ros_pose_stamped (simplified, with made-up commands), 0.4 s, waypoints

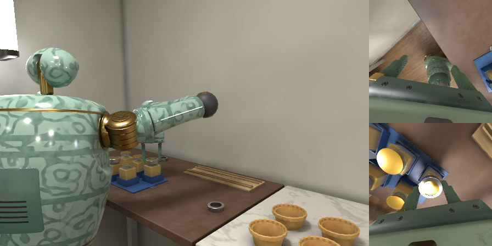R 420 -266 106, 0 0 -100, 16 -99 0, 56. L 481 236 154, 0 -1 -100, 0 -100 1, 110. Base. Camera -772 -491 435, 99 7 -14, 6 -100 -2
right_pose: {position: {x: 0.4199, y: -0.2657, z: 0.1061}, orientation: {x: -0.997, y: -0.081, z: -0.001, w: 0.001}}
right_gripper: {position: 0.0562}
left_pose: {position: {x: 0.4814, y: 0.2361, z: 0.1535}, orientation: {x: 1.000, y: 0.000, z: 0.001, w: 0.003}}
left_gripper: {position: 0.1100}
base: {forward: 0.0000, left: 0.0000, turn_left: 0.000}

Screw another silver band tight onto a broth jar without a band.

right_pose: {position: {x: 0.4198, y: -0.2649, z: 0.1057}, orientation: {x: -0.953, y: 0.304, z: -0.002, w: 0.000}}
right_gripper: {position: 0.0461}
left_pose: {position: {x: 0.4813, y: 0.2362, z: 0.1535}, orientation: {x: 1.000, y: 0.000, z: 0.001, w: 0.003}}
base: {forward: 0.0001, left: -0.0001, turn_left: 0.000}
